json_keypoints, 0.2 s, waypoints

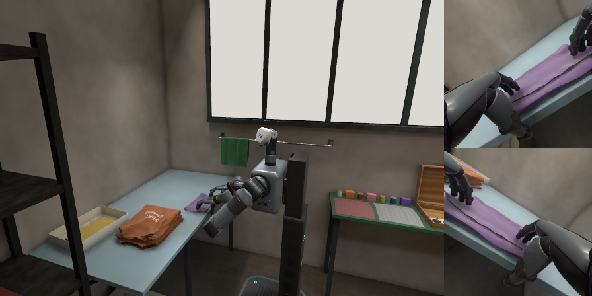R 511 -222 811, 32 17 -93, 94 8 33, 84, tips 17 -4 124, 28 97 125, 6 97 125, -17 97 121. L 505 -32 813, 35 -4 -94, -94 -8 -35, 85, tips 17 4 123, 28 -97 125, 6 -97 125, -17 -97 121. Base. Camera -263 1351 1680, 40 -88 -26, -91 -42 -1
{"right": {"points": [473.1, -242.0, 923.4, 462.0, -226.0, 794.1, 559.8, -218.1, 828.5], "thumb": [17.1, -3.5, 123.6], "index": [28.2, 96.7, 124.6], "middle": [5.6, 97.0, 124.6], "ring": [-17.1, 96.9, 121.3]}, "left": {"points": [463.5, -27.1, 925.5, 456.5, -36.1, 795.1, 554.3, -27.6, 831.2], "thumb": [16.7, 3.9, 123.2], "index": [28.2, -97.2, 124.7], "middle": [5.6, -96.9, 124.7], "ring": [-17.1, -97.1, 121.0]}, "base": [0.0, 0.0, 0.000]}

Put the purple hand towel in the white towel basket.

{"right": {"points": [473.2, -241.2, 920.3, 462.1, -225.0, 791.0, 559.7, -217.2, 825.3], "thumb": [17.2, -3.5, 123.6], "index": [28.0, 96.6, 124.6], "middle": [5.6, 97.2, 124.6], "ring": [-17.0, 97.1, 121.2]}, "left": {"points": [463.7, -27.1, 922.4, 456.9, -36.1, 792.1, 554.1, -27.7, 827.9], "thumb": [16.9, 3.9, 123.2], "index": [28.0, -96.4, 124.7], "middle": [5.6, -97.1, 124.8], "ring": [-17.0, -96.9, 121.0]}}
